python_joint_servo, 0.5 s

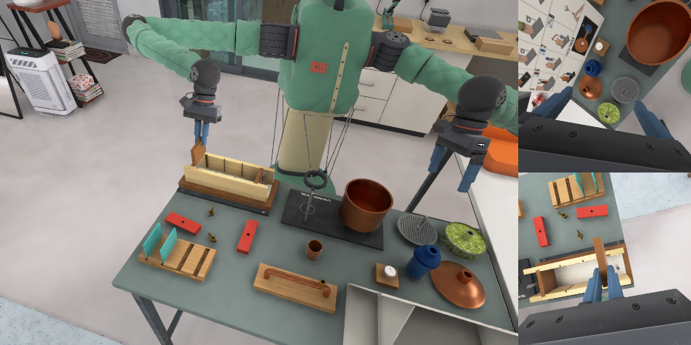R joints 111 84 -107 133 -104 81 62, 592 -441 953, 34 -7 -94, -21 -98 0, 11. L joints 77 51 -59 115 -106 101 -27, 756 247 1043, 34 -2 -94, -94 -11 -34, 110. Torso joints 564. Base. Camera 1319 -223 1525, -73 -2 -69, -8 99 6
right.servo_j([1.943, 1.472, -1.870, 2.329, -1.811, 1.421, 1.082])
right.gripper.move(0.011)
left.servo_j([1.345, 0.891, -1.024, 2.012, -1.852, 1.769, -0.471])
left.gripper.move(0.110)
torso.move(0.564)
base.move(0.000, 0.000, 0.000)

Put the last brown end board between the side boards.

right.servo_j([1.895, 1.521, -1.877, 2.382, -1.860, 1.401, 1.094])
right.gripper.move(0.000)
left.servo_j([1.345, 0.891, -1.025, 2.011, -1.852, 1.769, -0.471])
